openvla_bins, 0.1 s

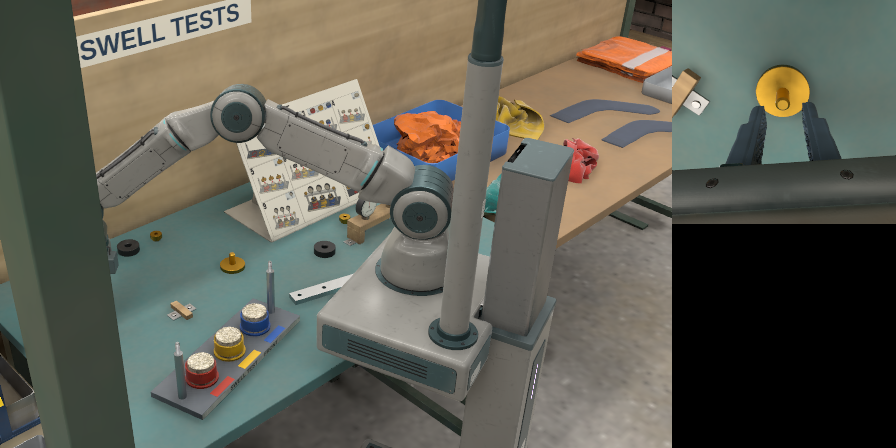R -484 157 1752, -2 85 53, 0 -53 85, 31. Base. Camera 1967, 2 -85 -53

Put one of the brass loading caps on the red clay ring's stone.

128 128 128 128 128 128 72 128 128 128
